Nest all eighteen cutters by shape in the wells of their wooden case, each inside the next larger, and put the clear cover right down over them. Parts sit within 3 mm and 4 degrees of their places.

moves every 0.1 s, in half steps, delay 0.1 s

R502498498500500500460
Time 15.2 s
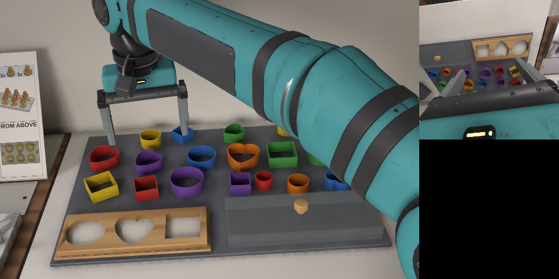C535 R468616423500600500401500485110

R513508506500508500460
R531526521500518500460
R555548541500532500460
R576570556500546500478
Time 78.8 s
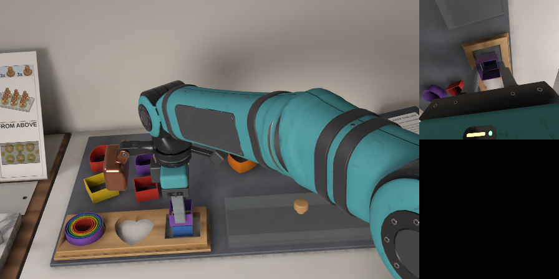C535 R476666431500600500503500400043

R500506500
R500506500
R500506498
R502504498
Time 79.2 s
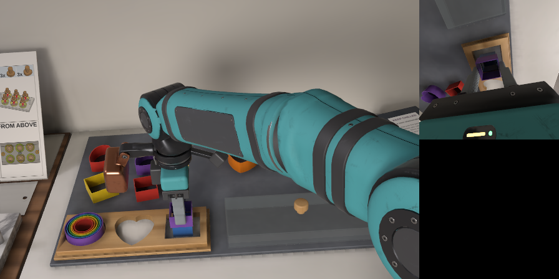C535 R476667431500600500504500400043

R502504498
R502506498
R502508498
R500512498
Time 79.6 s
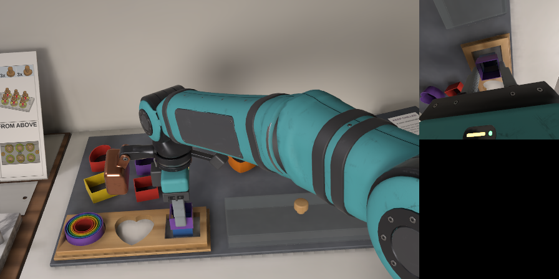C535 R476668431500600500504500400043

R500512500
R500514500
R502514500
R502514498
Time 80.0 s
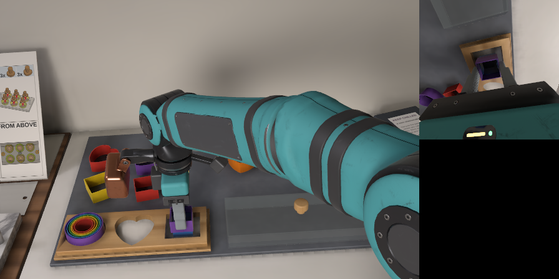C535 R476671431500600500504500400043

R502514498
R502514498
R502512498
hold
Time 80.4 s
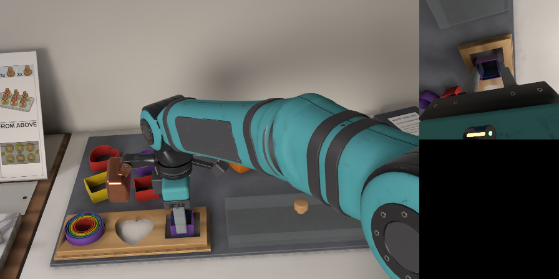C535 R476673431500600500504500400043

hold
hold
R500498498500502500516
hold
hold
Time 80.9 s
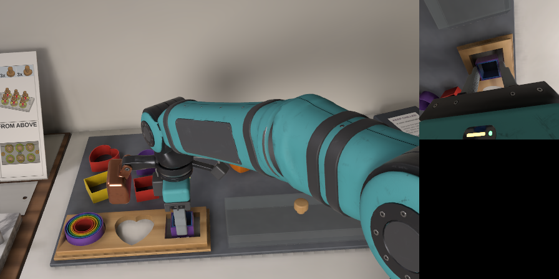C535 R476674431500600500503500400057

hold
R502492500
R502472500500498500500
R496458506
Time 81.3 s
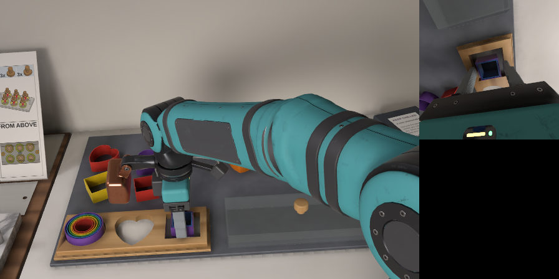C535 R476673431500600500503500400059

R481456527500494500500
R462468555500490500500
R443482586500486500500
R428492604500484500500
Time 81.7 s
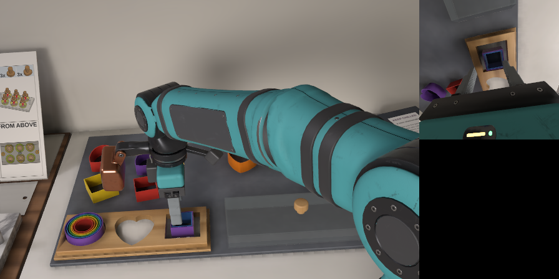C535 R472668438500600500507500400059

R421496615500482500500
R421500615502482500500
R427510606502484500500
R441518588502486502500
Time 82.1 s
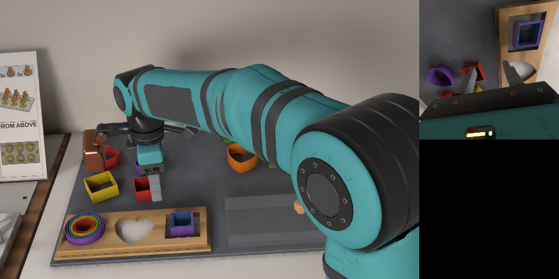C535 R460668455501600500516500401059

R462516558
hold
hold
hold
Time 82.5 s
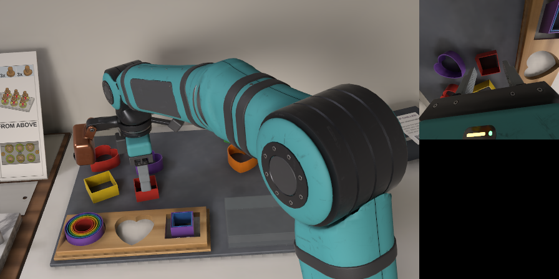C535 R455670462500600500520500402059

R500498500500500500500
hold
R500498498
R502502498
R502514498
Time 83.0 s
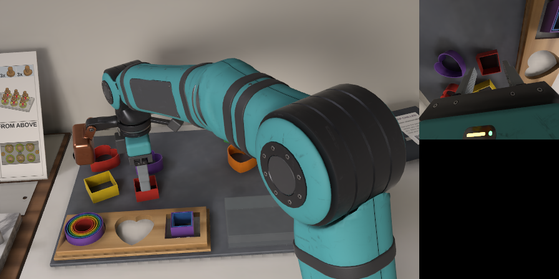C535 R454670463500600500520500402059

R502526498500498500500
R502532498
R502528498
hold
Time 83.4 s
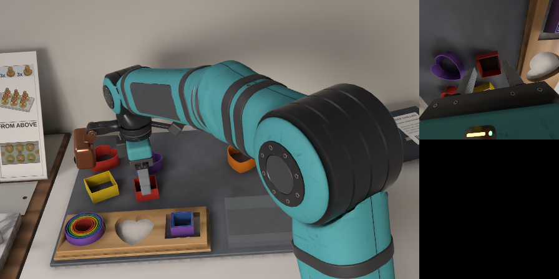C535 R454674463500600500521500402059

hold
hold
hold
R500498498500500500480
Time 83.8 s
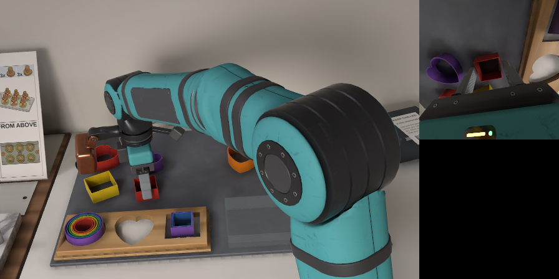C535 R455676463500600500521500402059

hold
hold
hold
R502486498
R502450498
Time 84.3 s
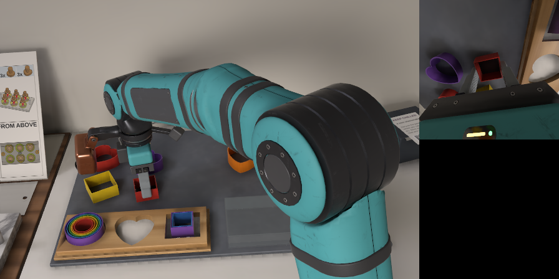C535 R454676462500600500521500402048

R508422491
R523418468502506500500
R542438439500510500500
R561464413500514500500
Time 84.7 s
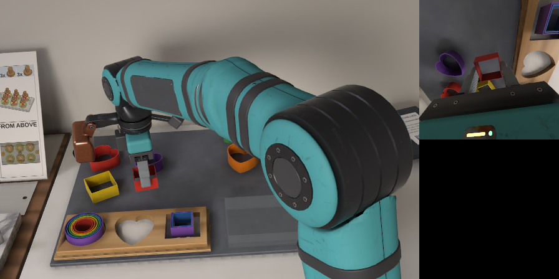C535 R457665459500600500519500402048

R574482394500518500500
R581492384500518500500
R583498381500520500500
R576508391500518500500
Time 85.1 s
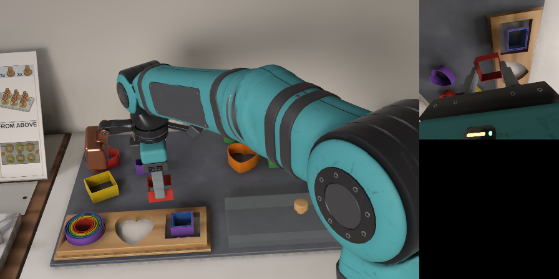C535 R468663443500600500510500400048

R565514408500516500500
R543514439
hold
hold
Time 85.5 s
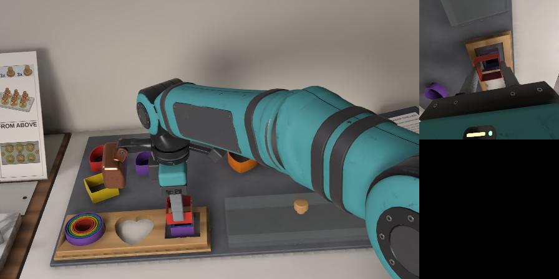C535 R476665431500600501503501400048

hold
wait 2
R500498498
R498500498
R498502498
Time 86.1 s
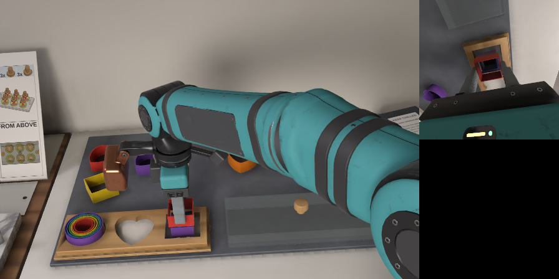C535 R476666431500600500503500400048

R498504498
R500506498
R500506498
R502506498
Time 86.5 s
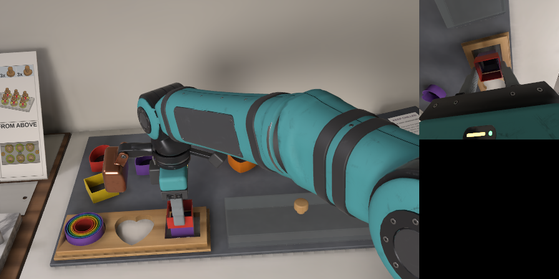C535 R476667431500600500503500400048

R502498498
hold
hold
hold
hold
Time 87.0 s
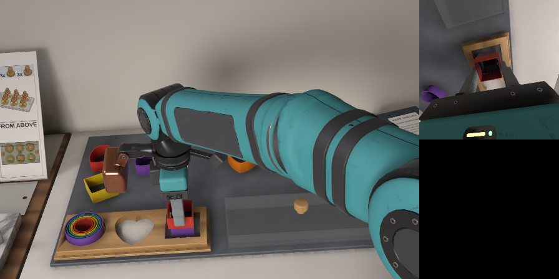C535 R476667431500600500503500400048

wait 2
R500496500
R500494500
R500492500
R498494498
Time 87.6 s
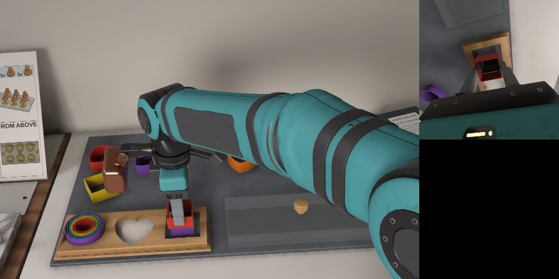C535 R476667431500600500503500400048

hold
R500502498
R500504498
R502506498
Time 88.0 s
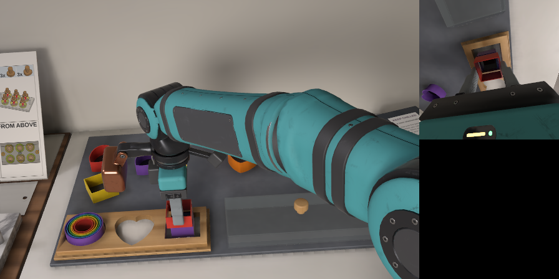C535 R475667431500600500503500400048

R502504498
R502506498
R500498498
hold
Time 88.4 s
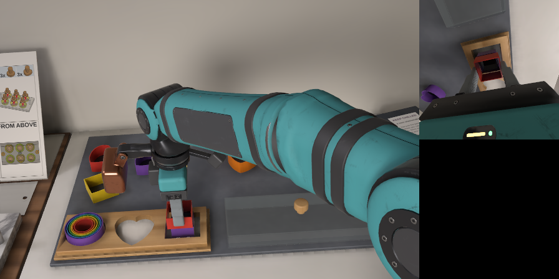C535 R476667431501600500503500400048

hold
hold
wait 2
R504478498
R508460498
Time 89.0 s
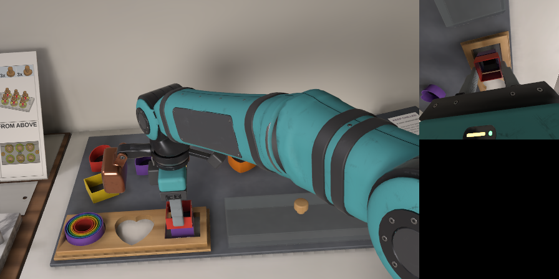C535 R475667431500600500503500400048

R508458498
hold
hold
R502494500
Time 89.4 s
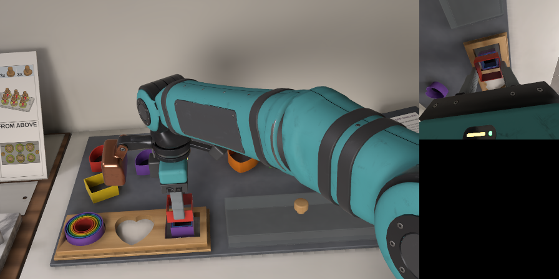C535 R476662431500600500503500400048

hold
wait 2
R500502498
R500508498
R500512498
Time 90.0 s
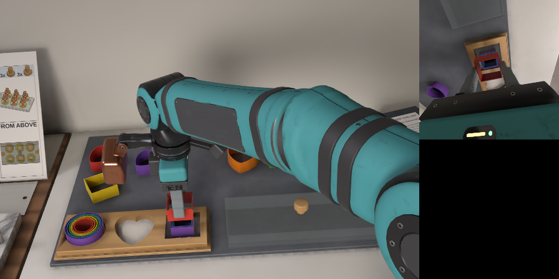C535 R476662431500600500503500400048

R500514498500498500500
R502514498
R502514498
R502514498
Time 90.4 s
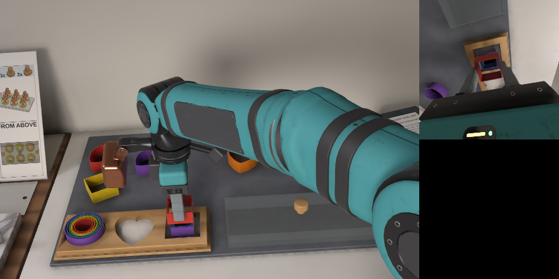C535 R476664431500600500504500400048

R500512498
R500510500
R500508500
R502506498
